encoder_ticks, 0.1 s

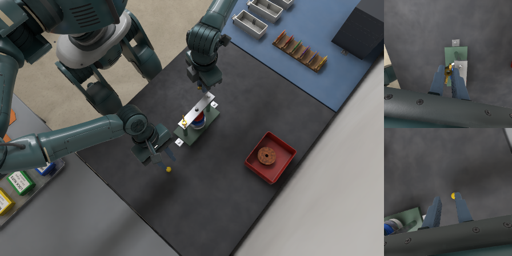R joints 93 46 -114 115 -125 63 89, 484 -183 68, 44 0 -90, -11 -99 -5, 27. L joints 98 24 -100 102 -85 82 150, 428 51 147, 1 0 -100, 96 -28 1, 15. Torso joints 433. Base. Camera 677 -271 864, -24 26 -94, 76 65 -2
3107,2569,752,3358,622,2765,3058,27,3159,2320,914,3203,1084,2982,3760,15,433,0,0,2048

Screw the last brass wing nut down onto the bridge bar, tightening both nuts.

3075,2584,723,3351,529,2726,3023,27,3158,2322,915,3205,1084,2982,3760,8,433,0,0,2048
